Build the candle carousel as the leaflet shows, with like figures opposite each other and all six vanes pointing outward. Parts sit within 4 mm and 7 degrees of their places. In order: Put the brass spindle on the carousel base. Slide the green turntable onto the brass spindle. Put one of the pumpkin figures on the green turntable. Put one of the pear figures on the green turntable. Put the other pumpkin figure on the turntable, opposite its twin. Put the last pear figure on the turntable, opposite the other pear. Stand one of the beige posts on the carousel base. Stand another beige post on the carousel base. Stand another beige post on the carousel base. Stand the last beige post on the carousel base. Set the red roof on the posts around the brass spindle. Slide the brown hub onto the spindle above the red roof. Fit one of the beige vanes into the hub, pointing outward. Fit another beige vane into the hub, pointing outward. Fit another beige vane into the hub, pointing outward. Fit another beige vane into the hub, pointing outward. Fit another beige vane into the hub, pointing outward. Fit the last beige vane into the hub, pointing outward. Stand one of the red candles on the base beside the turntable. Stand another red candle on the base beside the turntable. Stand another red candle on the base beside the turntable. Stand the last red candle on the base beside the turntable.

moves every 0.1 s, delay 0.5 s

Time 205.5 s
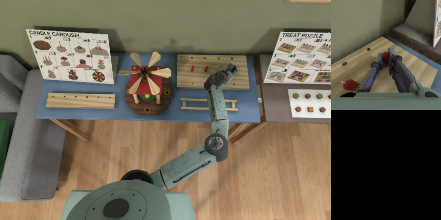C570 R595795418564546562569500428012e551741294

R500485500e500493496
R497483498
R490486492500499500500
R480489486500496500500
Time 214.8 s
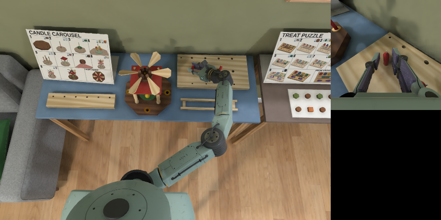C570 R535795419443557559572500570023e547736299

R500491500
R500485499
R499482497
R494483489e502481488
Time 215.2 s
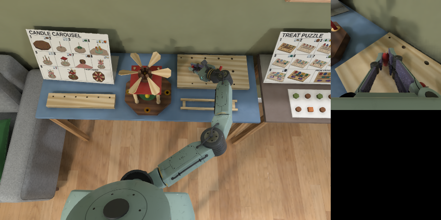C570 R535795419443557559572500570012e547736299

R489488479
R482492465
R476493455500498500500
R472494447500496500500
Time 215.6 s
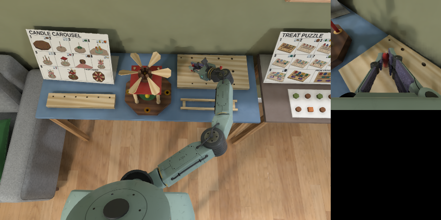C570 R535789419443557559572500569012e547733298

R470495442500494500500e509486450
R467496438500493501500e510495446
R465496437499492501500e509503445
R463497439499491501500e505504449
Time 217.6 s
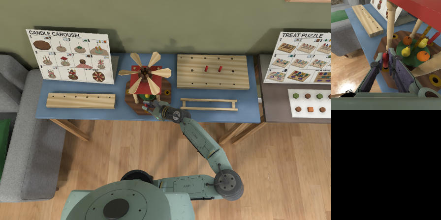C570 R471785356430558542552500586012e554717256

R500505500
R500510500501500499500
R500511500
R500508500
R500506500
R500505500
R500504500
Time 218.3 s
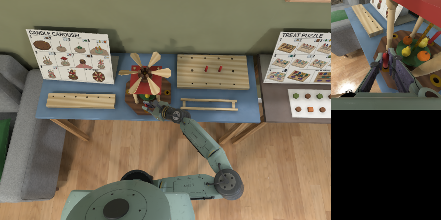C570 R471787356430558542552499586012e554718257

hold
hold
R500504500
R500508500
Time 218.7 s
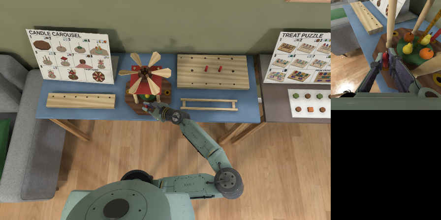C570 R471790356430558543552499586012e555719258

R500508500
R500505500500500500515
hold
R500501500
hold
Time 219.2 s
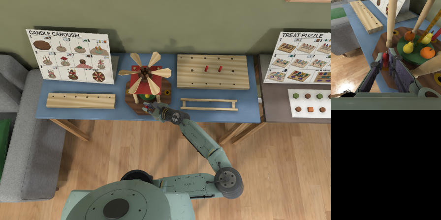C570 R471792356430558543552499586012e555720258

hold
hold
hold
hold
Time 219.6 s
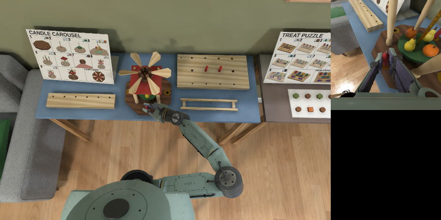C570 R471794356430558543552499586020e556721259

R504497498
R508493495
R513490492
R516488490
R523487491
R530488494
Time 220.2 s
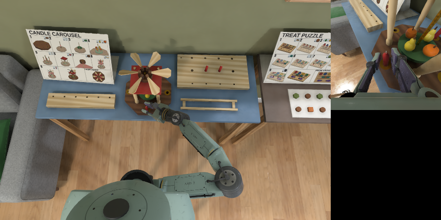C570 R472793356430558543552499586027e555721258

R543493500500501501500
R555498507500503501509e503515483
R561501516500508500500e502510491
R560502525500513500500e501504500
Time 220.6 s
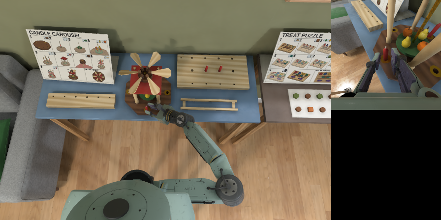C570 R479788352431558543552499586027e555721248

R556503534500518500500
R554503541499521500500
R551502546499522500500
R550502549500522499500
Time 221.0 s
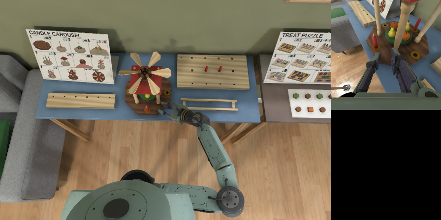C570 R501786355433557547557499582031e556726241

R548502550500522499500
R547501550500522500500
R547500550501522500500
R545500548501520499500
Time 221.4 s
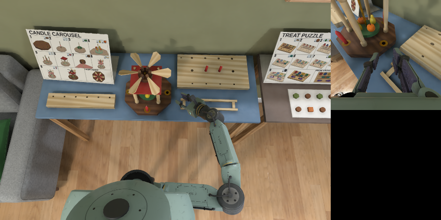C570 R523787372447557563577500564036e557726247

R539499542500514499500
R532498535500509499500
R521499523e496502522
R512499514
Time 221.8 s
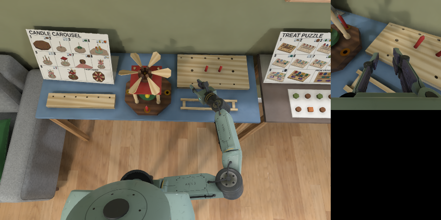C570 R543788393468557575592501538036e556723261

R505500507
hold
R500500501500501500500
hold
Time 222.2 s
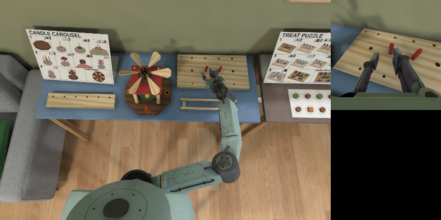C570 R556788407479558579597501525036e554724274

hold
hold
R498504505
R497508511
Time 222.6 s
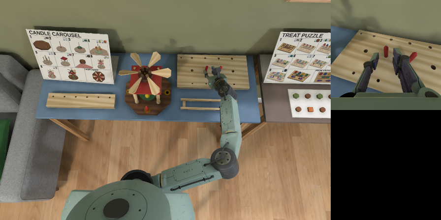C570 R558788409480558579597500525036e554724276

R496512516
R497512517
R496511516
R497509513501501500471
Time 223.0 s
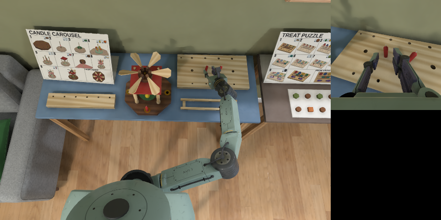C570 R558788410480558579597500524036e554725277

R498506508
R499503504500500500500
hold
hold
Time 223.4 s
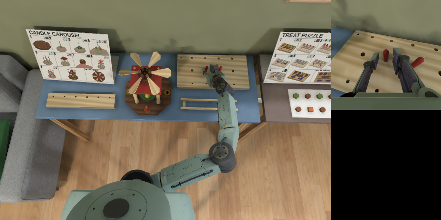C570 R556793416480558579597500524036e553729283

hold
hold
R500500500500500500495e502505498
Re505513495
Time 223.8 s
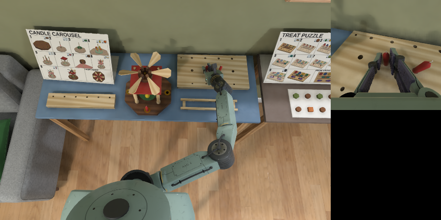C570 R555795419480557579597500524013e552731286

Re506517493
R500500500e506520492
Re506523493
Re505524493
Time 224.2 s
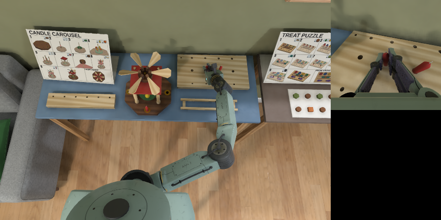C570 R555795419480557579597500524012e553731285

Re504525494
Re504530496
hold
R499500500
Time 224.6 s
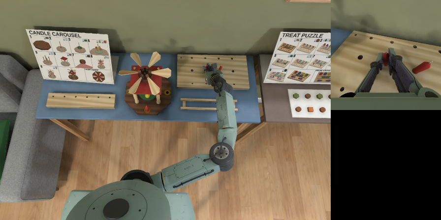C570 R555795419481558579597500524012e555739283

R500499500
R500495500
R500489500
R500483500
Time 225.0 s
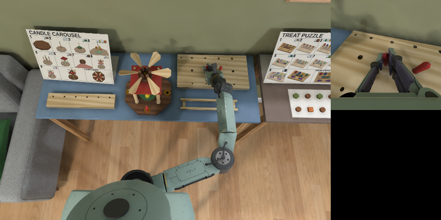C570 R555795419480558579597500524012e556749281

R496481497
R488481491
R479481484e506517481
R470482478500499500500e507518476
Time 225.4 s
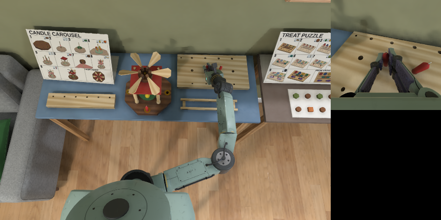C570 R555793419480557580597500524012e556748281

R466484474500499500500
R459484471500497500500
R457488471500497500500
R455494471500496501500
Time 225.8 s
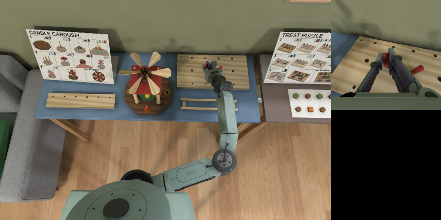C570 R550785415480558579597500524012e558746276

R453499472500496501500
R453504474499496500500
R454509477499497500500e499491492
R457512479500497501500e501503494
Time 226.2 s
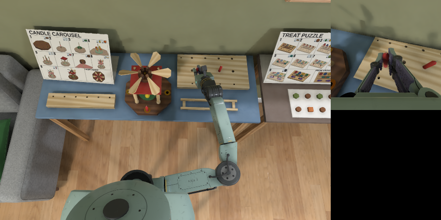C570 R535778403479557579597499526012e559740265

R462512481500498501500e502507495
R468511484500498500500
R473510487
R482508491
